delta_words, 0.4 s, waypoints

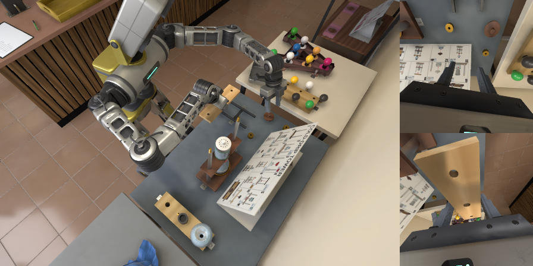R 69 756 574, 32 87 38, -77 0 64, 61. L 314 806 587, 20 94 -28, 82 0 57, 50. Base. Camera 1729, -2 87 49, 100 2 0

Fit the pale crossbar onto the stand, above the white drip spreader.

R left 15 up 115 near 102 tipaway 0 close 10 L right 0 tipaway 0
